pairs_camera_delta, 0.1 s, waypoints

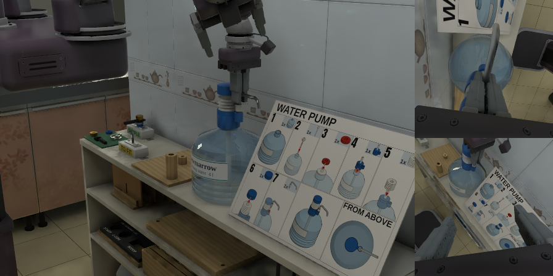R 49 -188 1002, 23 50 84, 93 -37 -4, 94. L 79 -100 1324, 1 95 31, -83 18 -53, 8. Base. Camera 583, -1 -95 -31

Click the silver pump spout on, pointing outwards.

R: rotation rx=+0.0 ry=+0.0 rz=-0.1 | L: position x=-2 y=+13 z=+4 rotation rx=+0.0 ry=+0.0 rz=+0.1 grip=-7 | base forward=+0 left=+0 turn_left=+0.0
